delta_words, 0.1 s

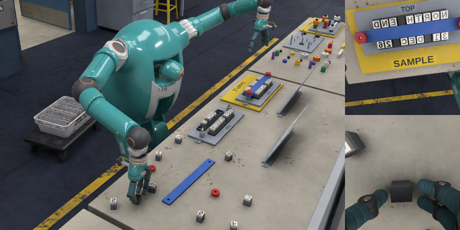R -78 923 1023, -1 100 0, 38 0 92, 35, tips 0 -26 146, 12 26 147, -12 25 147. L 472 706 1933, 0 100 0, -68 0 -74, 126, tips 0 75 145, 12 -74 147, -12 -74 147. Base. Camera 954, 2 51 86, 100 -4 0

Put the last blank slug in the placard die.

R left 1 down 3 near 1 tipaway 0 open 1t500501500i500500500m500499500 L right 0 B500500500
